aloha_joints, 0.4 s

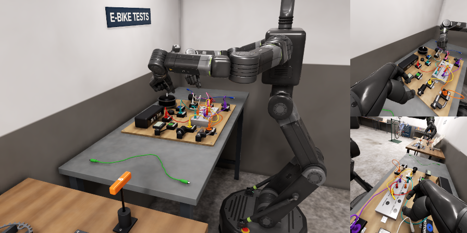R joints 67 30 -64 68 111 -90 -47, 453 -113 1007, -42 2 -91, 1 100 2, 10, tips 15 29 124, 15 65 125, 7 44 74, -10 40 66, -22 40 59. L joints 77 76 -74 77 133 -75 -23, 436 397 1114, -29 -50 -82, -86 51 0, 11, tips 15 -29 125, 15 -66 126, 6 -43 74, -10 -40 66, -22 -39 59. Torso joints 389. Base. Camera -9 1461 1421, 35 -87 -35, -93 -36 -2
[1.351, 1.332, -1.300, 1.346, 2.316, -1.308, -0.408, 0.11, 0.015, -0.029, 0.125, 0.015, -0.066, 0.126, 0.006, -0.043, 0.074, -0.010, -0.040, 0.066, -0.022, -0.039, 0.059, 1.162, 0.522, -1.123, 1.191, 1.929, -1.568, -0.813, 0.11, 0.015, 0.029, 0.124, 0.015, 0.065, 0.125, 0.007, 0.044, 0.074, -0.010, 0.040, 0.066, -0.022, 0.040, 0.059, 0.389, 0.000, 0.000, 0.000]

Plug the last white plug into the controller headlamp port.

[1.351, 1.334, -1.299, 1.348, 2.317, -1.308, -0.408, 0.11, 0.015, -0.028, 0.125, 0.015, -0.065, 0.125, 0.006, -0.043, 0.074, -0.010, -0.040, 0.066, -0.021, -0.039, 0.059, 1.112, 0.611, -1.110, 1.351, 1.831, -1.388, -0.742, 0.11, 0.016, 0.028, 0.124, 0.015, 0.065, 0.125, 0.006, 0.044, 0.074, -0.010, 0.040, 0.066, -0.021, 0.040, 0.059, 0.389, 0.000, 0.000, 0.000]
